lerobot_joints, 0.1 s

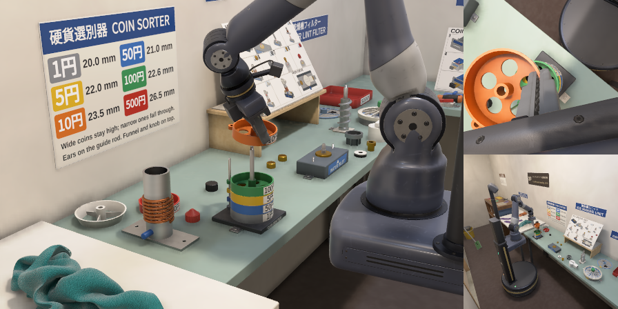R joints -12 23 105 -23 73 -24, 366 -17 217, -22 -43 -88, -74 66 -13, 2. Torso joints 518. Base. Camera -88 1067 586, 42 -85 -33, -90 -44 -1
{"j1.pos": -12.3, "j2.pos": 23.3, "j3.pos": 104.6, "j4.pos": -22.7, "j5.pos": 72.8, "j6.pos": -23.6, "grip.pos": 2, "t1.pos": 518.5, "forward.pos": 0.0, "left.pos": 0.0, "turn_left.pos": 0.0}

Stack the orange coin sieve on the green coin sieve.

{"j1.pos": -13.2, "j2.pos": 24.3, "j3.pos": 104.4, "j4.pos": -22.3, "j5.pos": 71.9, "j6.pos": -22.7, "grip.pos": 0, "t1.pos": 518.5, "forward.pos": 0.0, "left.pos": -0.1, "turn_left.pos": 0.0}
